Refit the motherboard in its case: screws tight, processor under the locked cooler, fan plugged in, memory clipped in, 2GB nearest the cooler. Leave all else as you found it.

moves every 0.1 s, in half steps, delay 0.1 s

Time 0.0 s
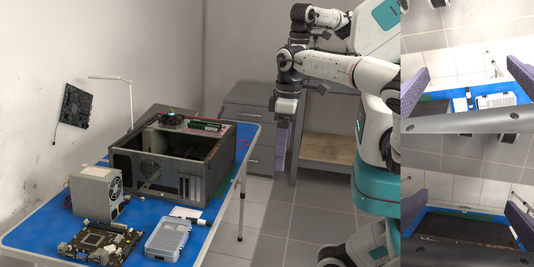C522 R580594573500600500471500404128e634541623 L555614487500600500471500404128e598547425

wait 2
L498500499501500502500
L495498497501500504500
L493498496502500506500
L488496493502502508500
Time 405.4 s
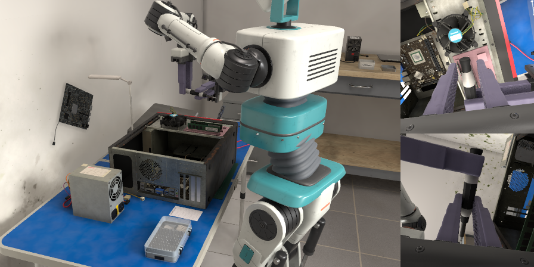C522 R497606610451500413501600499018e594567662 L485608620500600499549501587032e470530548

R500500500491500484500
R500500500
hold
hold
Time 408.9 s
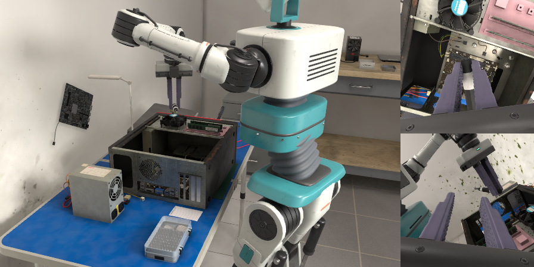C522 R520586640451500413428557541043e615562662 L475615593501600510600498506016e451534517

R530460529536498564500 L484510432504570499500e484516421
R527466525531498555500 L485512431504570499500
R515480514518500532500 L489514428503570497500
R506494505 L491518428502570493500
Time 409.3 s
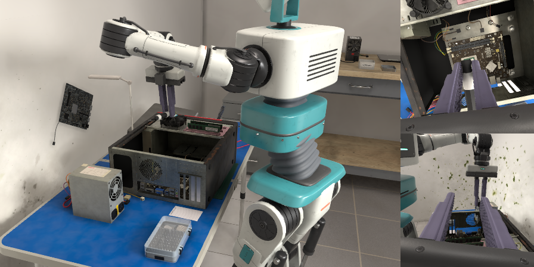C522 R527578646451501413413505549043e619561661 L471617578507599512589499454016e447538499

L493520427502570491500
L493518427502570493500
L493518427503570495500e507518448
L492518425501570496500e509512453
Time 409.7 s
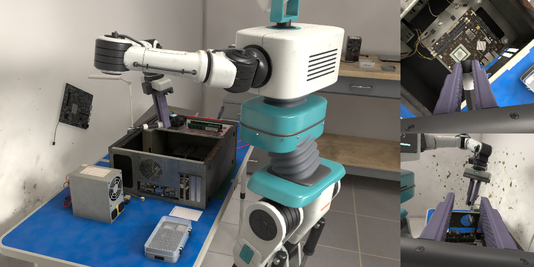C522 R527577647451500413413500549043e620561661 L470621562518598508553498415016e447545483

L492518425500570494500
L494522425502570493500
L501528427502568493500
L511536428501560496500
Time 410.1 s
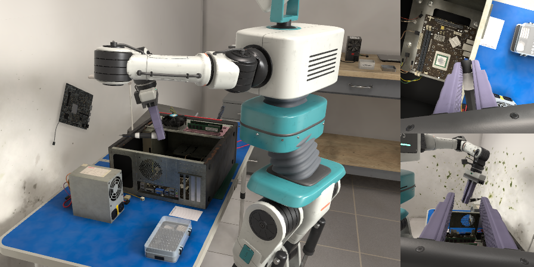C522 R527577647451500413413500549043e620561661 L468625546524597499502499400016e449549472

L535556435499536498500
L557574441
L570582448
L573584451e511520474
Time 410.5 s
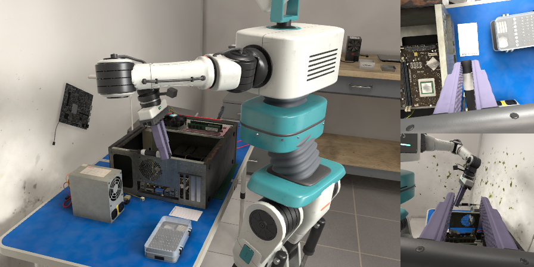C522 R527577647451500413413500549043e620561661 L475638531525596492474499404016e452555464

L573584451
L573582451
L573582451
L570580454e505540496
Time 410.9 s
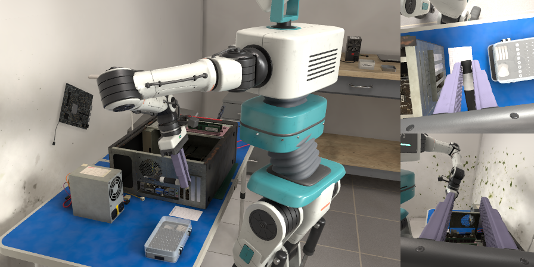C522 R527577647451500413413500549043e620561661 L491657520525596492474499404016e454560460

L559578459e506546498
L544574466e506544498
L525560478e502532506
L509544489
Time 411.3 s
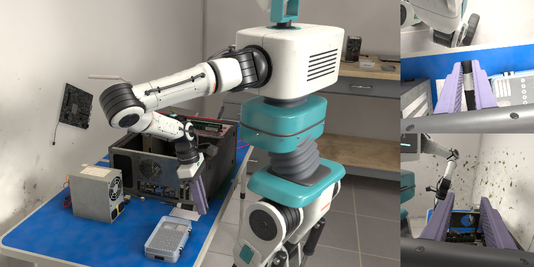C522 R527577647451500413413501549043e620561661 L504674511525596492474499404016e456570460

L501530498
L500522500
hold
L500502500
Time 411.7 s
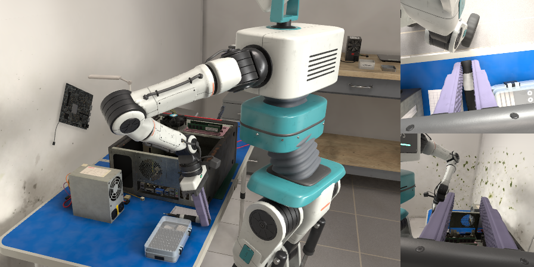C522 R527577647451500413413500549043e620561661 L506682509525596492474499403016e455574463

hold
hold
L500500500500500500514
hold
hold
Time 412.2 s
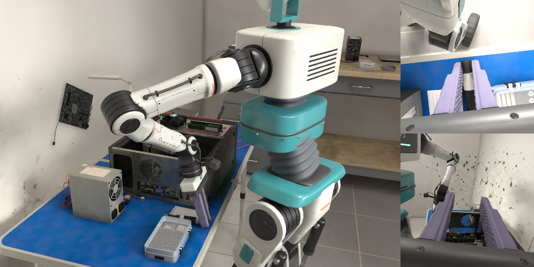C522 R527577647451500413413501549043e620561661 L506682509525596492474499403017e455574463

hold
hold
hold
L497470503
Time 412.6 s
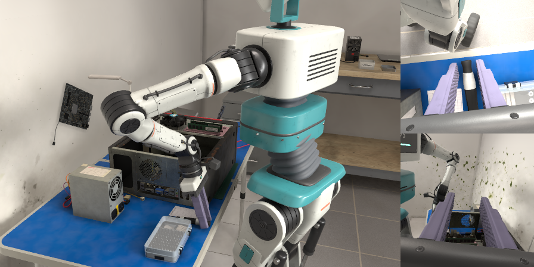C522 R527577647451500413413500549043e620561661 L506682509525596492474499403030e455574463

L490440509
L472424523
L454418535500500500500
L442416543
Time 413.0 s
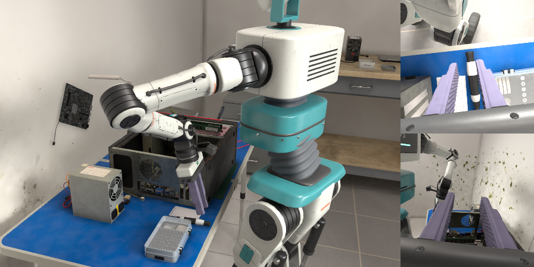C522 R527577647451500413413500549043e620561661 L501669513525597493474499403030e456569459

L435418547
L430420546
L432422546
L431422548e484470524
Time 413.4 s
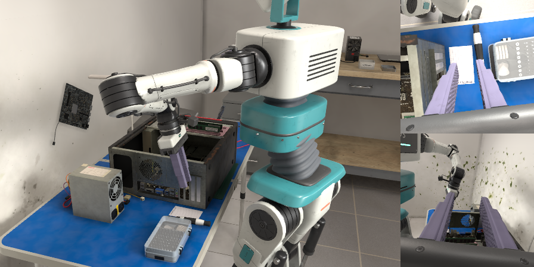C522 R527577647451500413413501549043e620561661 L487651523525597493474500403030e456562458

L431422548e483472528
L434424545e485478527
L441430541e488478529
L454446533e488480529
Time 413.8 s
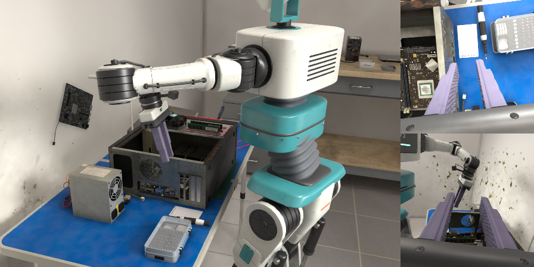C522 R527577647451500413413500549043e620561661 L473634533525597493474500403030e453557463

L466462525e491488519
L481480514
hold
L500500500
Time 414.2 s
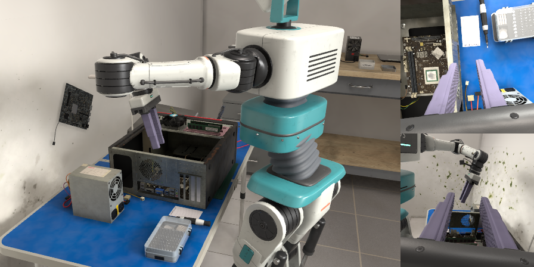C522 R527577647451500413413501549043e620561661 L467627537525596492474499403030e451554467

hold
L499498504500498500540
L500490529499484504540
L503480558500466506540
L507470584498450509540
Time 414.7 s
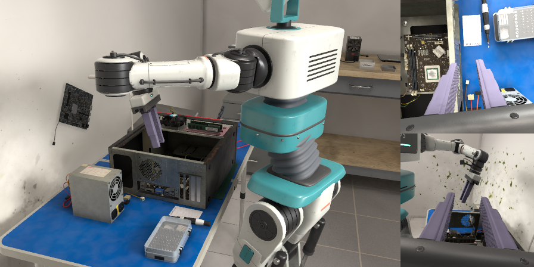C522 R527577647451500413413500549043e620561661 L467626540524597494479499402030e450553469

L507462600497440511540
L508460608498436513540
L508462608500434513533
L507464606499434511500e498462590
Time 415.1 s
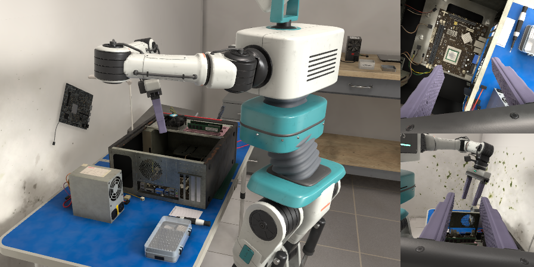C522 R527577647451500413413500549043e620561661 L468619560517599501521497402089e446549486

L505464607499436511500
L506472609497444509500
L508478610496450507500
L509482612495452506500
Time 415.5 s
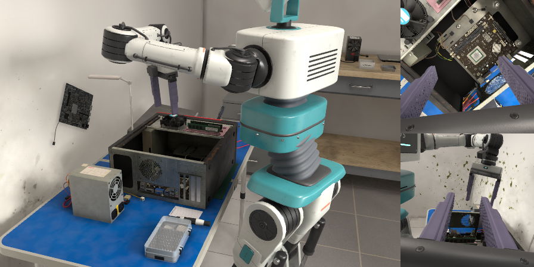C522 R527577647451500413413500549043e620561661 L470611584508600504564498423102e447541508

L508484610495454506500
L509486604496456507500
L508488596496460507500
L504490576497468505500
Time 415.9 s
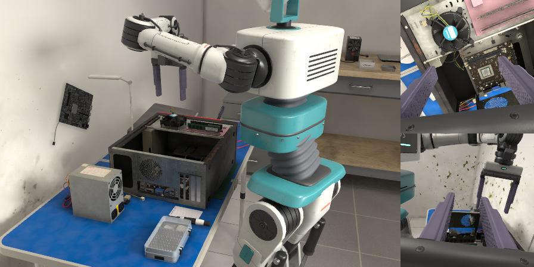C522 R527577647451500413413501549043e620561661 L472607608503600501587498450102e457538534

L504494553499478502500
L500498527501488502500
L498500509
hold
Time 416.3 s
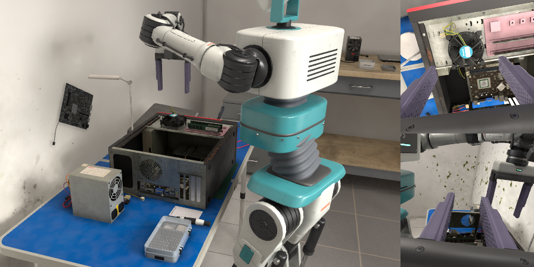C522 R527577647451500413413500549043e620561661 L473606621501600499594499467102e466538547

hold
hold
hold
R500504500 L500504500
R500516500e496512501 L500516500e502512499
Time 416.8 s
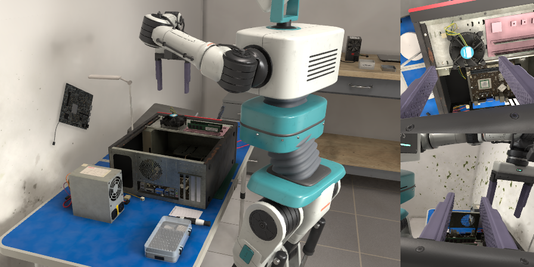C522 R527577647451500413413500549043e620561661 L473606621500600500594500467102e466538546

R500532500e496530501 L500534500e502530499
R498544501e496544501 L500546500e500544500
R500552500e496546501 L500552500e498548501
R500550500e496544501 L500550500e498546501
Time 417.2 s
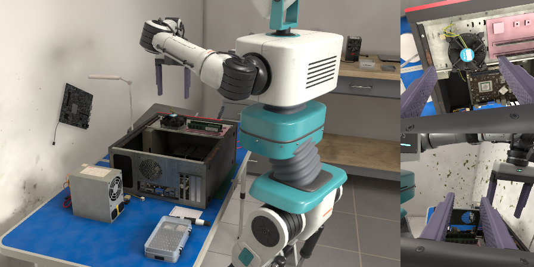C522 R527584647451500413413501549043e619567661 L473612621500600500594500467102e466544546

R500540500501500502500e498540501 L500540500e500538500
R500536500e498538501 L500536500e500536500
R500530500e500532500 L500530500e502534499
R500516500e502524499 L500516500e502524499
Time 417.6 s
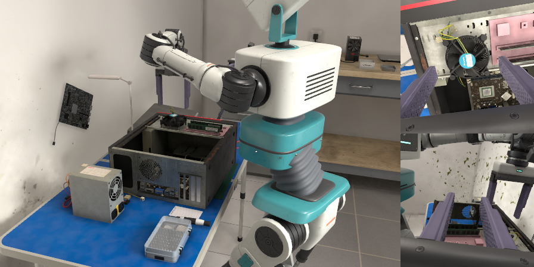C522 R527593647451500413413500549043e619576661 L473622621500600500594500467102e466553546

hold
L500498500
hold
hold
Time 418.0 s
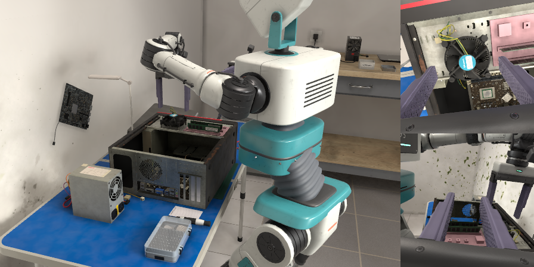C522 R527595647451500413413500549043e619579661 L473624621500600500594500467102e466556546

L500526500
L499550498
L499558498
L499552498
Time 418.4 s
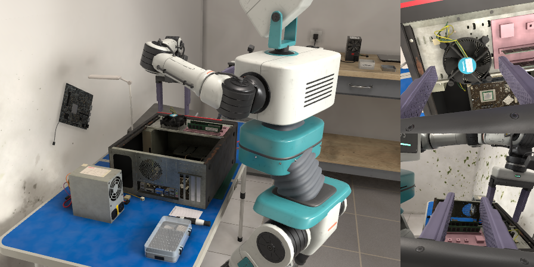C522 R527595647451500413413500549043e619579661 L473630621500600499594500467102e465559546

L500542500
L500530500
L500516500
hold
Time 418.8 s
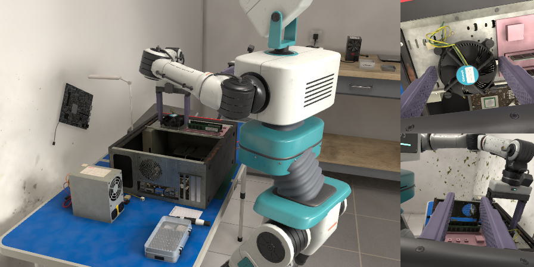C522 R527595647451500413413500549043e619579661 L473639621500600499594500467102e464564547

hold
L500500500500500500468
hold
hold
hold
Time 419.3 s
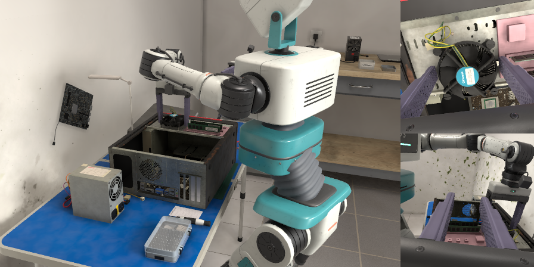C522 R527595647451500413413500549043e619579661 L473640621500600500594500467099e464564547

hold
hold
hold
hold
R500500500500500500484 L500470500
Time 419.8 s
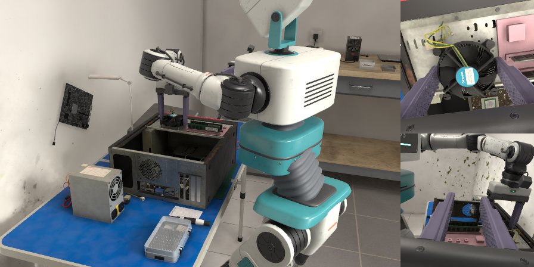C522 R527595647451500413413500549043e619579661 L473640621500600500594500467090e464564547

L500438500
L500418500
R497502497501500502500 L501416496500502500500
R473514487508500514500 L498422480499504498500
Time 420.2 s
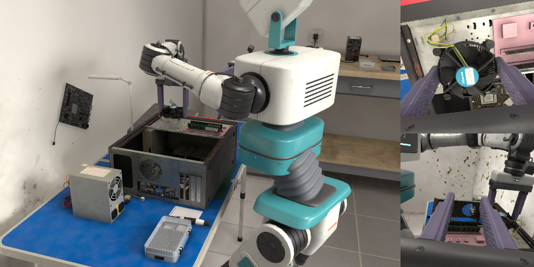C522 R527595647451500413413500549043e619579661 L473629621500600500594500467090e465559546

R449526476515500529500 L494434458496506495500
R427534468520502540500 L489456436495512491500
R418540462525502547500 L491474421494516487500
R414540459527502548500e439528500 L491482415492516488500
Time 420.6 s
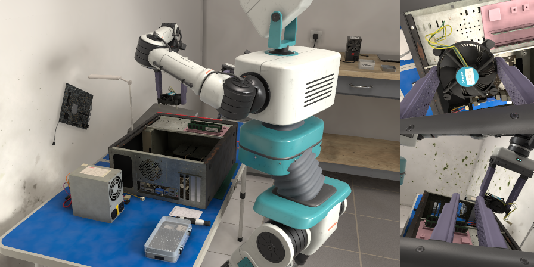C522 R517600642451499413415478548027e612583662 L472615612504600498592496461090e461552539

R415540461527504548500e438528496 L491484415492516488500e470494434
R418542462527504548500e437532492 L490486413492516488500
R417542460527504548500 L489486416492514488500
R417540460525504549500 L491488428495512489500
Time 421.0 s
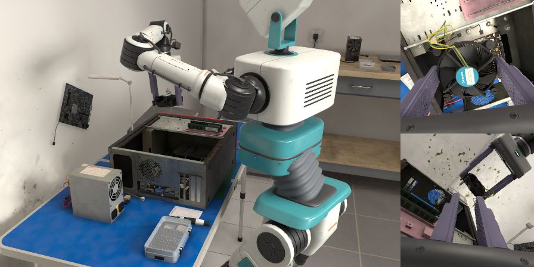C522 R499610634450498413432440541027e598590661 L470611593512599493586486451090e454552524

R421538459525502547500 L493490444495510491500
R427530453522502537500 L496494468496506495500
R433522445516504526500 L499498490498502499500
R440512434e469536474
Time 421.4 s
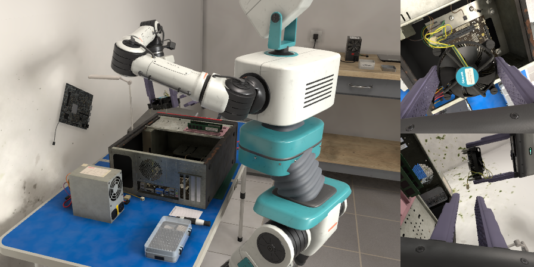C522 R481617624450497413457414528027e582599656 L468609581517598489581479445090e450553514

R448504426501502504500
R459498435
R471498452
R484500476
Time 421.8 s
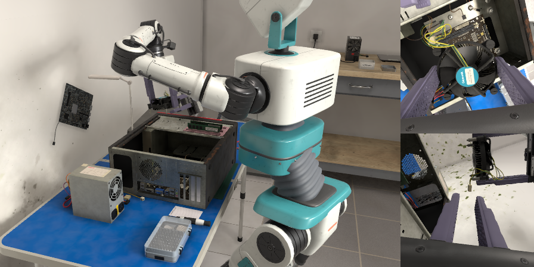C522 R470619609449496414463411526027e575605651 L468609581517598488581479445090e451552515

hold
hold
hold
R490496488515502502492
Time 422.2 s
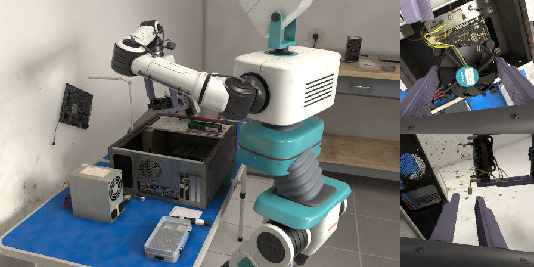C522 R468619606449496414463411526027e574605650 L468609581517598488581479445090e451552515

R481492479526504505500e500484508
R480492475522504504500e497492503
R483498478511502501500e493496498
R488500481504500501500
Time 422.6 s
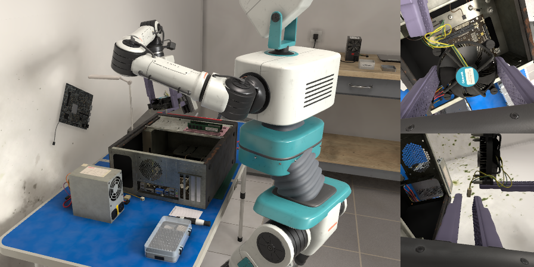C522 R464618601447507415466407513019e574603651 L468609581517598488581479445090e451553515

R491502484
R495500489
hold
hold
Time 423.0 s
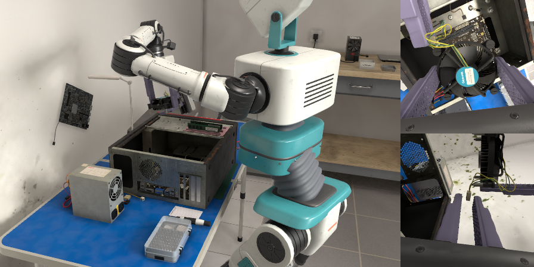C522 R462618599447508415466407512019e572603650 L468609581517598488581479445090e451552515

R500500500
R500500500500500500493
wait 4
R500500500500500500496
hold
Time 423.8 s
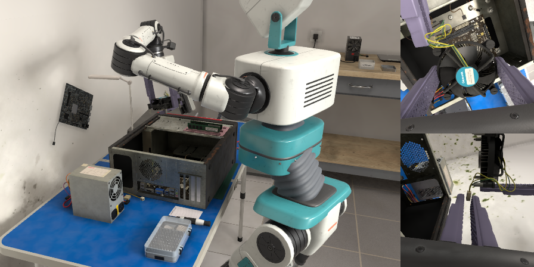C522 R462618599447508415466407512012e572603650 L468609581517598488581479445090e451552515

R500500500500500500497
hold
hold
R500500500500500500504
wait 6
R496508499501506481500 L505518488504490507500
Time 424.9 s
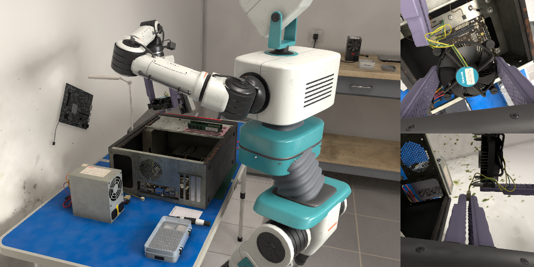C522 R462618599447508415466407512005e572603650 L468609581517598488581479445090e451552515

R491518498502514464500 L509540474509478516500
R491520497504516457500 L509548468510474518500
R493522496504516457500 L508550470509476516500
R493524498504514457500 L508552477507480515500
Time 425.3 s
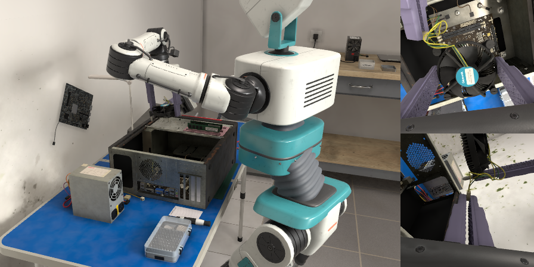C522 R461621598444521420447416515005e573597653 L469616576508600495589490456090e449554506

R493524498504514457500 L506554479505484511500
R494522495504516457500 L503556482504490505500
R494522495504516457500e471430494 L502560485501496502500e495520489
R496526495503514455500 L503560489e497516497
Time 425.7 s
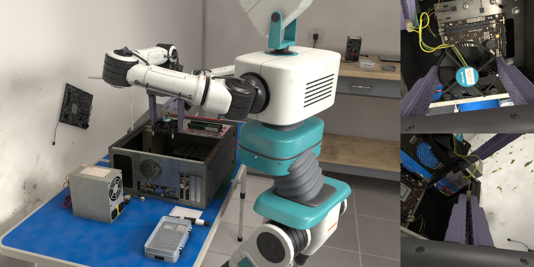C522 R459626597445541427425437521005e570585654 L471629572500600500594500467090e447558500

R498528492503514455500 L502560491
R499530490506516456500 L500560492
R500530487506516456500 L500560494
R502532487504516457500 L501560496
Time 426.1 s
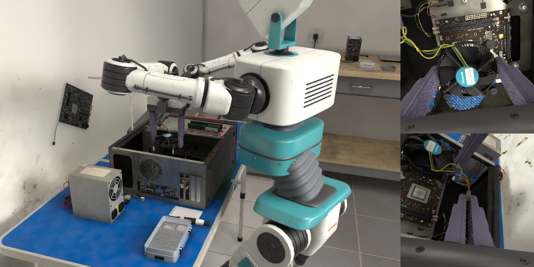C522 R459632596454560434411464529005e561572650 L471643570500600500594500467090e446563500

R502534487502516458500 L501560496
R503534489503514461500 L501560498
R505536488503510468500 L500560500
R505540488502506480500 L500560500
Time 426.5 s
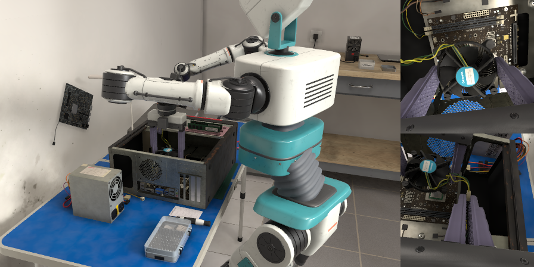C522 R459640593469574440408492539005e551567641 L471656569500600500594500467090e445569501

R503544489 L500560500
R502542493 L500552500e500518513
R503538495 L500540500
R503522497 L500530500
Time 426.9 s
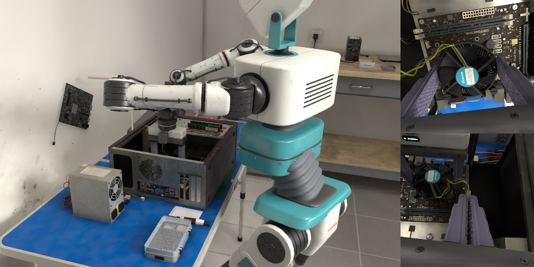C522 R460649591474577442409500541005e547570638 L471669569500600500594500467090e445575504

R499506498 L500522500
R500500500 L500510500
L500502500
hold
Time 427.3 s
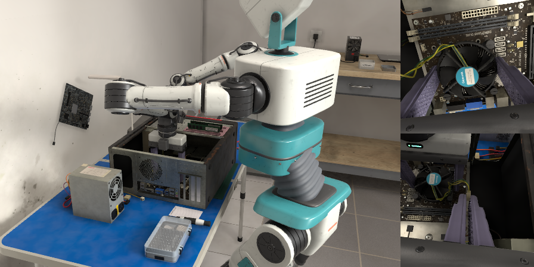C522 R460652590474577442409500541005e547572638 L471674569500600500594500467090e446577505

hold
L500500500500500500510
hold
hold
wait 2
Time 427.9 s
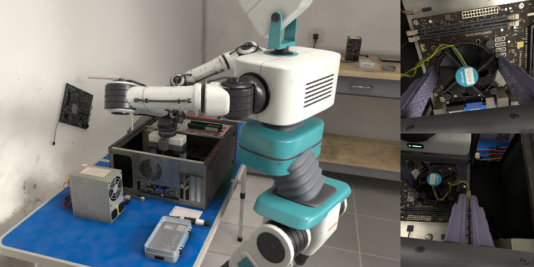C522 R460652590474577442409500541005e547572638 L471675569500600500594500467100e446578505

hold
hold
L500474500
L500446500
L500424500
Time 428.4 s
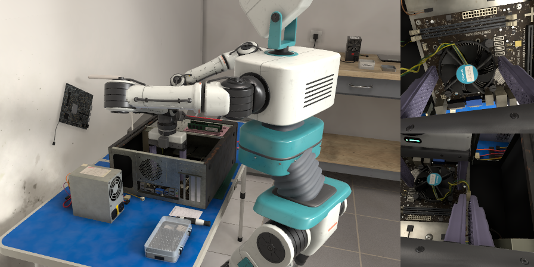C522 R460652590474577442409500541005e547572638 L471670569500600500594500467100e445577504

L500412500
L500410500
L500418500
L502434499e505462494
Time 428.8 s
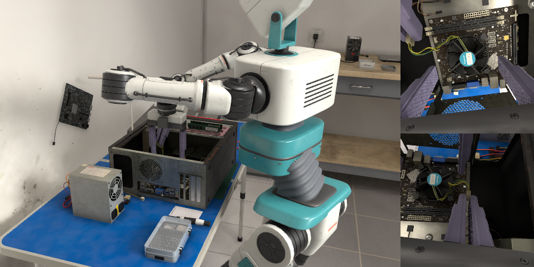C522 R460652590474577442409500541005e547572638 L471652569500600501594501467100e445568500

L500452500e503472497
L500476500
hold
hold
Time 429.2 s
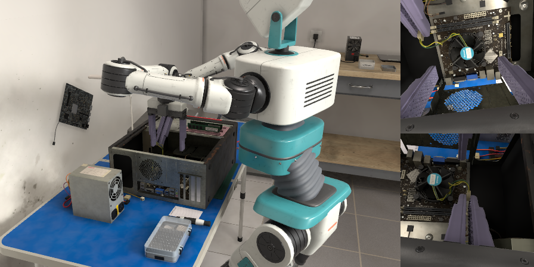C522 R460652590474577442409500541005e547572638 L471643569500600500594500467100e446563499

hold
L490488514520502492460
L477478528541504483460
L471474530548506479460
